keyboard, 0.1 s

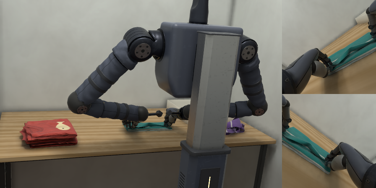R 181 585 1710, -22 89 40, -34 -46 82, 0, tips 14 37 125, 20 51 126, 4 51 126, -12 47 121, -27 49 109. L -1 585 1639, -9 89 45, 28 46 -84, 0, tips 16 -42 122, 21 -56 125, 4 -55 125, -12 -52 121, -27 -54 109. Base. Camera 610, 2 24 97, 100 -7 0

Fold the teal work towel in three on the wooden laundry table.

R> d1 L> a1
